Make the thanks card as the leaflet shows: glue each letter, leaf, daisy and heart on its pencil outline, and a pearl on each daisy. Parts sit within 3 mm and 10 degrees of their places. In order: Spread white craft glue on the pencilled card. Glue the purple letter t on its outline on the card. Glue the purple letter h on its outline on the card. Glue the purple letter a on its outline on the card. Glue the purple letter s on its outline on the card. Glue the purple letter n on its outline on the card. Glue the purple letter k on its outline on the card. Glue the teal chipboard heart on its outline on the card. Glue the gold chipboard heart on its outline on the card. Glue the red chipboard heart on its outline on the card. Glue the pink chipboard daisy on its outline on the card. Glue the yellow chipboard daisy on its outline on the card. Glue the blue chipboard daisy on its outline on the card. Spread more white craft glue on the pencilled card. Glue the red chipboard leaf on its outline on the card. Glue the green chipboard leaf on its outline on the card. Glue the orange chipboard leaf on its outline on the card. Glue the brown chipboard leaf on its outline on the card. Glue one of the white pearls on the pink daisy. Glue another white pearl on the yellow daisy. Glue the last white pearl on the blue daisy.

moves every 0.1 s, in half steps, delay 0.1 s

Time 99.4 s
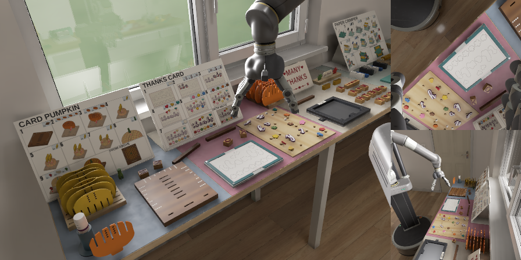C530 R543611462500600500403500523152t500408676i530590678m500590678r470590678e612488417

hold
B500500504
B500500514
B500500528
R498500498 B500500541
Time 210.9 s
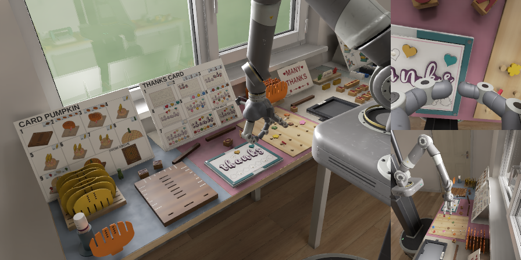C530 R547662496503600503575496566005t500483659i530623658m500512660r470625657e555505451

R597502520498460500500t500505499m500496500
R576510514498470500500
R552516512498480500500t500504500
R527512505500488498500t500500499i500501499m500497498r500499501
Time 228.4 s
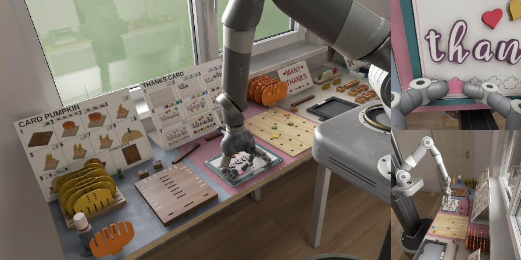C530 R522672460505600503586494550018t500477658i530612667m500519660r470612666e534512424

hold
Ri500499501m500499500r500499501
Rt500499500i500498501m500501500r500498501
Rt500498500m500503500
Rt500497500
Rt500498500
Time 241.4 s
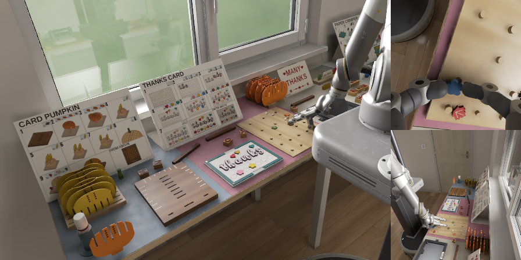C530 R609673510475597502425479563018t500476658i530622659m500518659r470623658e638513476

Ri500492506r500492506
Ri500493505r500492506
R500498500i500492505r500492505
R500486500t500503498r500492505
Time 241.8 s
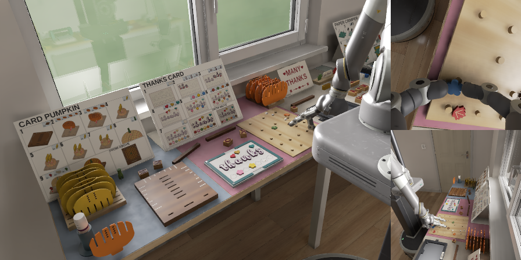C530 R609673510475597502425479563018t500477658i530613666m500518660r470614666e638513476

R498470498500498500500i500495503r500493504
R485454492500488498500i500495503r500494504e467460476
R470446484501474496500r500496502e450452472
R442456469503450492500r500498501
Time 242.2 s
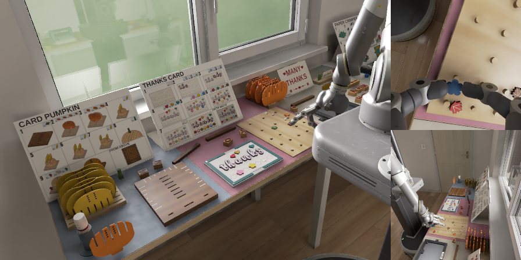C530 R608668510475597501424479562018t500477658i530607670m500518660r470606670e635508473

R417474454503428490500
R405490448505418489500i500500499r500501499
R405496448507416489500
R406500445509418491500
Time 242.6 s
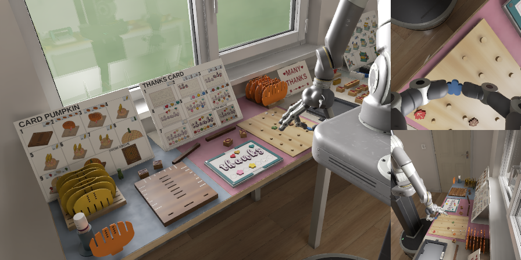C530 R594660502482598495404484523018t500477658i530604672m500518660r470603672e619501470

R404500444509418493500
R404500444511416493500
R404500446512416496500
R406500443512418498500
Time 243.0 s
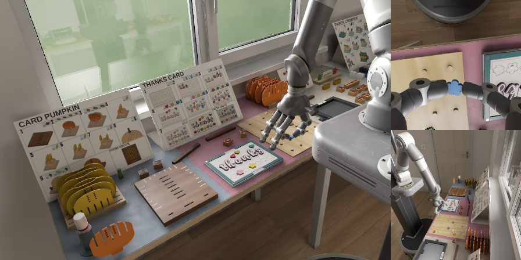C530 R571660489494600495413492452018t500477658i530604671m500518660r470604671e597498467

R411504447512422500500
R423522453510432503500
R443538465508448503500i500501500m500497499r500501500
R467542482504470501500
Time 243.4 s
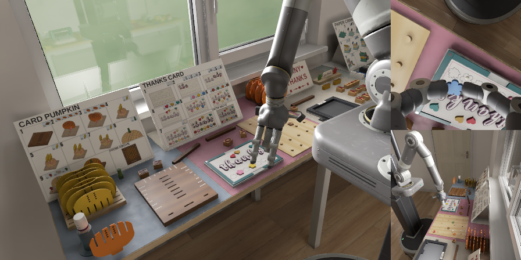C530 R551662477496600501455499411018t500477658i530604671m500518660r470604671e578498461

R487536492
R498522498500498502500
hold
hold
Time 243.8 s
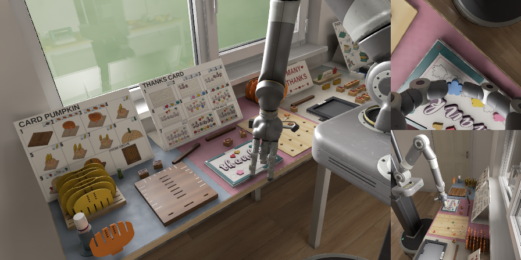C530 R547670475495600502468500405018t500477658i530605671m500518660r470605671e568504462

hold
R500506500i500501500r500501500
R500512500t500502498i500502499r500502499
R500514500t500502499i500503498m500498500r500503498
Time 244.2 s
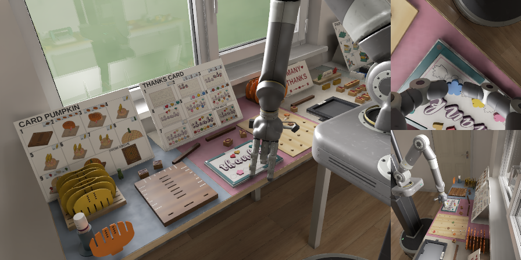C530 R547670475495600502468500405018t500477658i530605671m500518660r470605671e568504462

R502512500i500504497r500504497
Rt500502499i500505497r500505497
R500502500i500505497r500505497
Ri500504497r500504497
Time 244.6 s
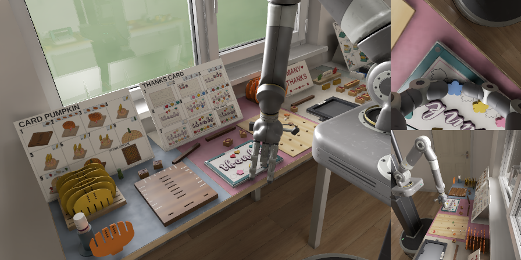C530 R547672475495600502468500405019t500477658i530609668m500519661r470609669e566506463

Rt500501500i500503498r500503498
Ri500502499m500498499r500502499
Ri500500501m500499500r500500501
Rt500499500i500498502m500501500r500498502
Rt500498500m500502500
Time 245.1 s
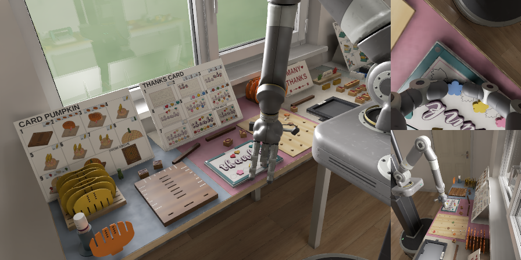C530 R547672475495600502468500405019t500477658i530614666m500519661r470615666e566506463

Rt500497500i500500499m500502500r500498501
Ri500500499m500502500
R500498500t500499500i500499500
R500482500t500501500m500502501
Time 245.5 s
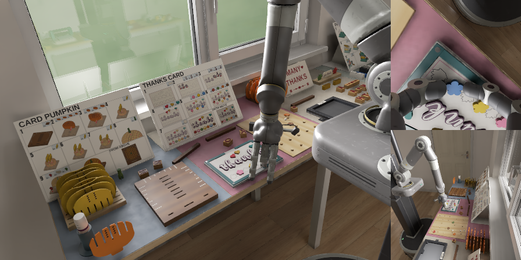C530 R547673475495600502468500405022t500475658i530612666m500520660r470611668e566506463

R500460500t500498500i500503498m500506500r500503497
R496436499500504500500t500491501i500508495m500511500r500508494
R487416494500510500500i500510493r500510492
R469404482498520496500i500509493m500506500r500509493e548438437
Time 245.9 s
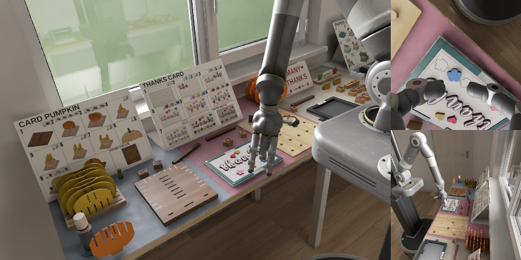C530 R546662474494600502466500406033t500471658i530617663m500528660r470616664e573500460

R448400470497534494500t500497500r500506495e529444424
R424414457495548495500i500503497r500504497e501460427
R409434449493558493500e476480441
R396456443491566493500i500503497r500501499e458498459
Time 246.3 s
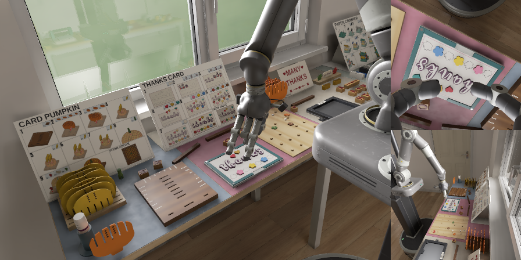C530 R533642467498600502440500420042t500466658i530622659m500531661r470624657e579488444

R389470440491570493500i500504496
R389484438491570493500
R389494438489572495500r500503497
R391498437488572498500i500503497
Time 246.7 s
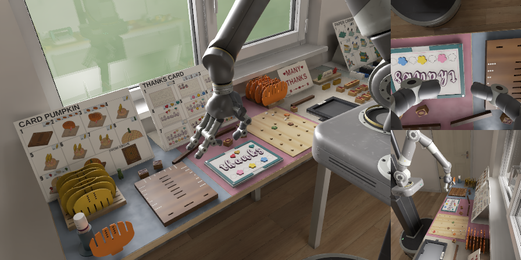C530 R509636454503600495407501462042t500466658i530622660m500531661r470622660e568489436

R391500439490572499500r500504496
R391500439490572501500
R391500439489572505500
R391500439489572507500i500503497r500504496
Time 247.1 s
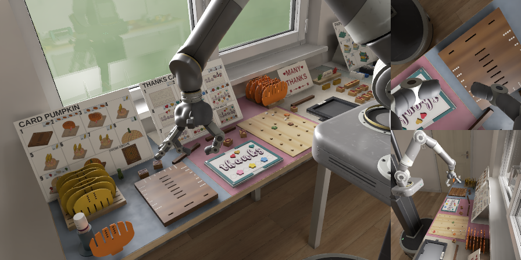C530 R485636440499599487402501518042t500466658i530621661m500531661r470622659e554496433

R393500439491572507500
R393500437491572507500
R393500439493572509500i500503497
R393500439493572511500
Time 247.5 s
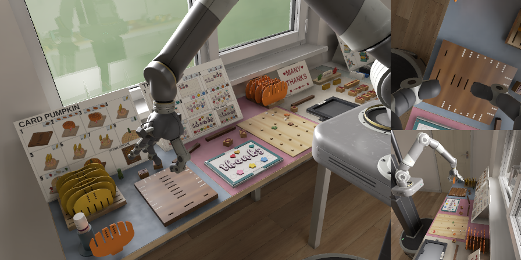C530 R461636426487598484426501568042t500466658i530620662m500531661r470622660e544502425

R391500437496572513500i500503497
R391500437498572512500i500503497
R391500437498572512500i500506494
R391500437500572514500
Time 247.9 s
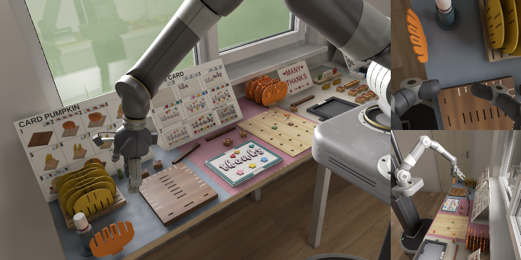C530 R436636412473596491473501596042t500466658i530618663m500531661r470622660e534509409

R393500439502572514500
R400500440504566514500
R409502447505558511500
R431510463505544509500
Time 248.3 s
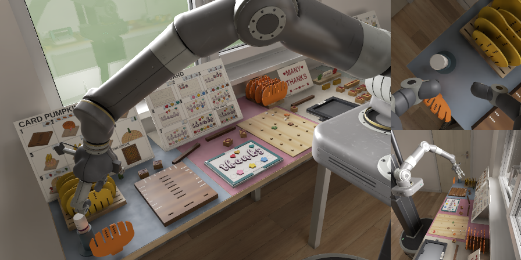C530 R414636399466594508525501597042t500466658i530619662m500531661r470622660e526524385

R455518478505528507500
R479512493503514506500
hold
hold
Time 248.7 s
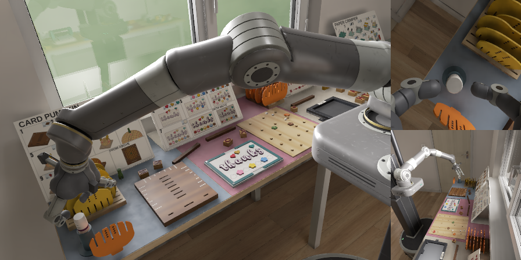C530 R405639394465592516543500590042t500466658i530619662m500531661r470622660e521540375

hold
hold
R500500500
R500508500
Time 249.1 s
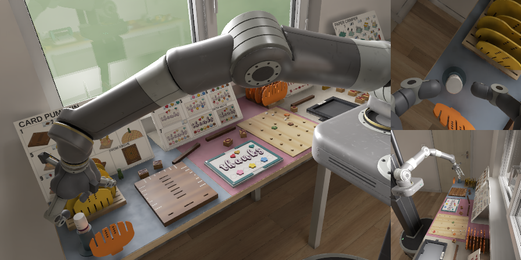C530 R405639395465592516543500590042t500466658i530619662m500531661r470622660e521539375

R500524500500498500500
R500542502
R500554502
R500552500
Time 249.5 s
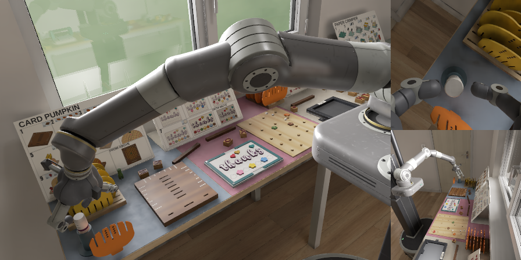C530 R405646395465592516542500591042t500466658i530619662m500531661r470622660e520542375

R502540498
R502524500
hold
hold
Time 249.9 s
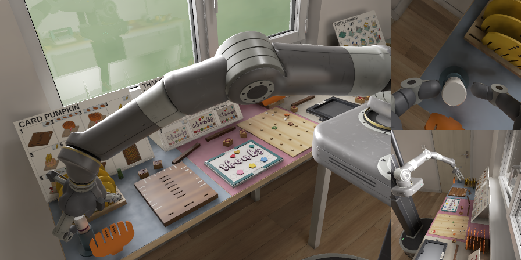C530 R405653395465592516542500591042t500466658i530619662m500531661r470622660e519547375

hold
R500500500t500506500m500494500r500503497
R500500500
hold
Rt500504500m500494500
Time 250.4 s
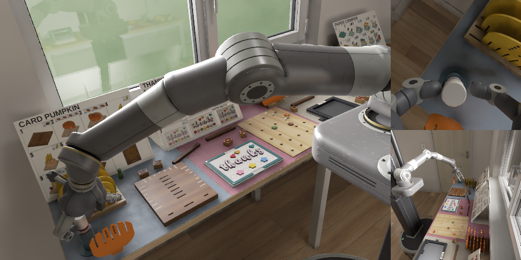C530 R405654395465592516542500591035t500470658i530619662m500528661r470621660e519548375

Rm500494500
Rt500503500
Rt500499499m500499499
Rt500500499i500504496m500497498r500502498
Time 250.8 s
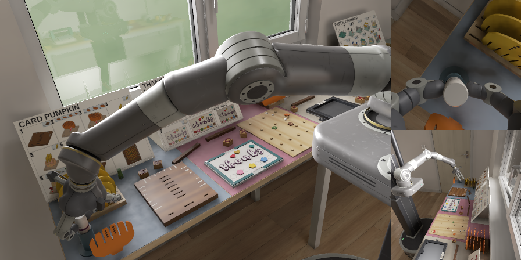C530 R405653395465592516542500591027t500473658i530619662m500523661r470621660e519547375

Rt500501498i500499500m500495497r500497502
Rt500503499i500497503m500494498r500495504
Ri500496503r500494504
Rt500504499i500498502r500497502
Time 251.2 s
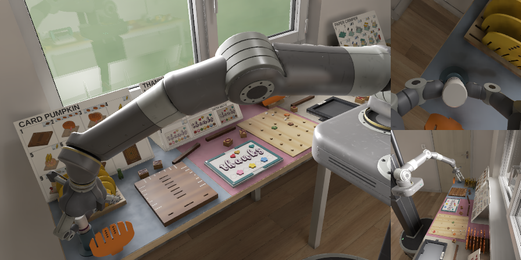C530 R405654395465592516542500591026t500472658i530615665m500521660r470615665e519548375

Ri500497502r500499501
Ri500497502
Rr500503498
hold
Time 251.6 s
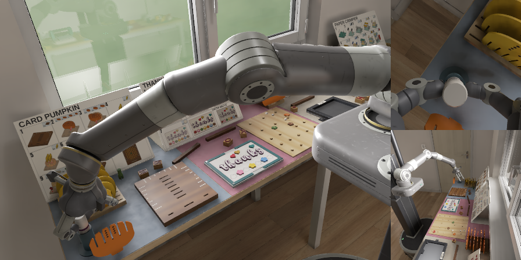C530 R405654395465592516542500591025t500473658i530611668m500521660r470609670e519548375

hold
R502498500
hold
hold
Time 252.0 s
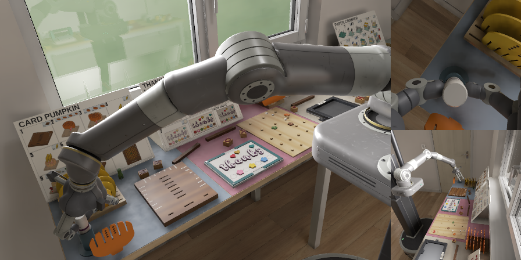C530 R405653395465592516542500591025t500473658i530607671m500521660r470611668e519547375

hold
R500482500
R500460500
R502436500
R506424503
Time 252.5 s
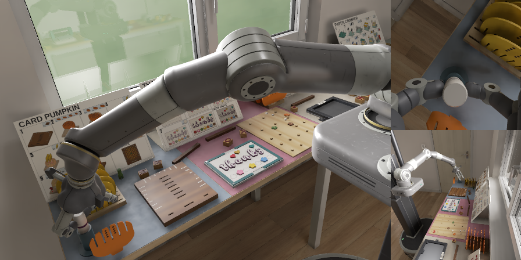C530 R405649395465592516542500591025t500473658i530607671m500522660r470611668e520545375

R533432520500492500500
R566452540502484500500
R589470553500480500500
R598486556500478498500
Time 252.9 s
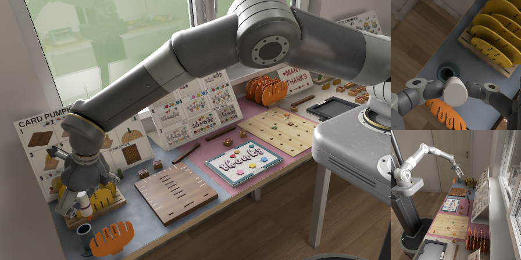C530 R410637397463592515538500593025t500473658i530607671m500522660r470611668e526528376

R604496559500476498500
R607500561500474498500
R607500563500474498500
R607500561500476498500
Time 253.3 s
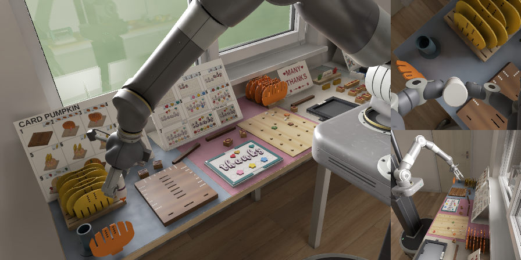C530 R435634411461592508518500598025t500473658i530607671m500522660r470611668e537507391

R604500559500476498500e551448580
R602498559498476498500e552458572
R600500560498476496500e551464570
R598500558500476498500e551470566
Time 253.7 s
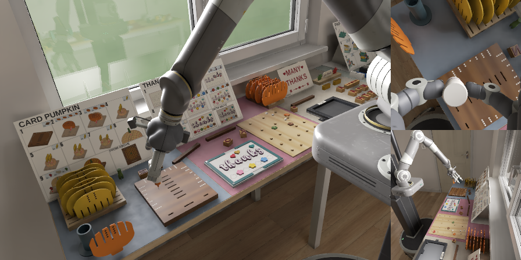C530 R458634424460592500499499600025t500473658i530607671m500522660r470611668e549495409

R596500556500476498500e550474558
R598502556498476498500e546480545
R598502558498476498500e546482541
R600502560500476498500
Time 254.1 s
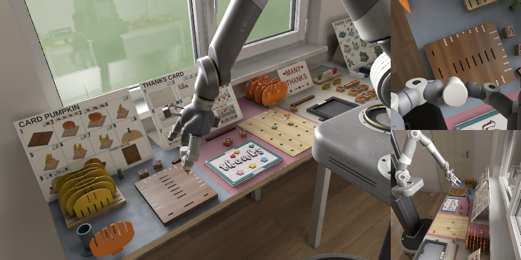C530 R480634436461592493481499598025t500473658i530607671m500522660r470611668e560489422

R605506561500474498500
R602516559498474498500
R594532555498476498500
R574554543500482498500
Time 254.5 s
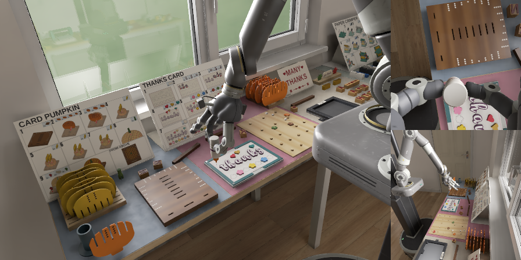C530 R503635449463592486463499593025t500473658i530607671m500522660r470611668e571486433

R550564528500488498500
R524558515
R509542507
R502520500e490514515
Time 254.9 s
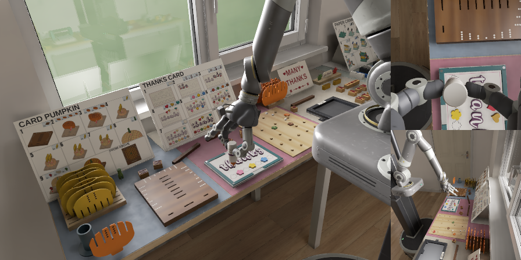C530 R515647456465592482454500589025t500473658i530607671m500522660r470611668e571493447

R500504500500500500500e494504501
Re498500498
hold
R502500500
hold
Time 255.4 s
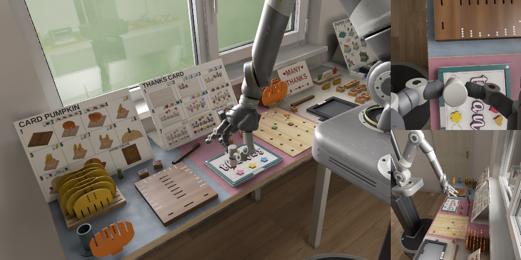C530 R515650456465592482454500589025t500473658i530607671m500522660r470611668e570494450

R500504500
R498512500
R498518500
R500518498
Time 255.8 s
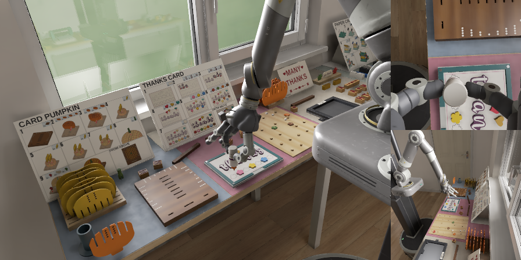C530 R515651456465592482454500589025t500473658i530607671m500522660r470611668e569495451

R500512498
hold
R507488505
R518472512
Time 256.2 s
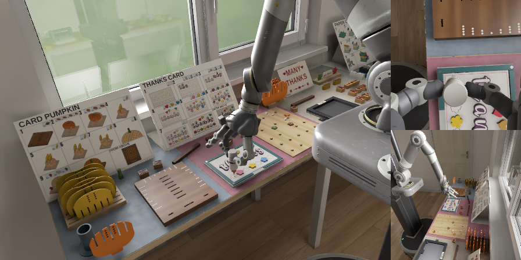C530 R515654456465592482454500589025t500473658i530607671m500522660r470611668e569498454

R526474517
R529490521
R520508516
R509520505
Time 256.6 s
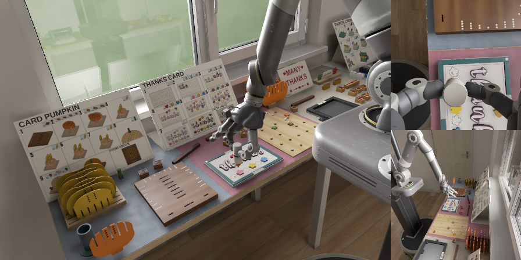C530 R520650459465592482454500589025t500473658i530607671m500522660r470611668e573494451

R502518500
hold
R507492505
R517480510
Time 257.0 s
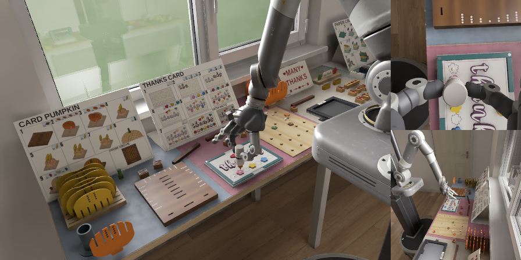C530 R521653460465592482454500589025t500473658i530607671m500522660r470611668e573496455

R526480515
R531492520
R522512515
R509528505
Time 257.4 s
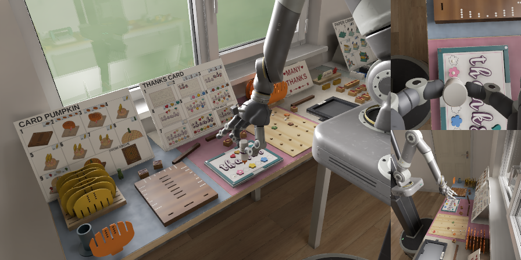C530 R525650462465592482454500589025t500473658i530607671m500522660r470611668e576494453

R500524500
R500510500
R509490505
R517472510
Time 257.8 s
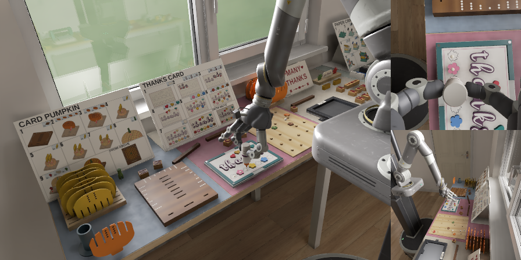C530 R527654464465592482454500589025t500473658i530607671m500522660r470611668e576497458

R524474515
R529488519
R522506517
R509520507
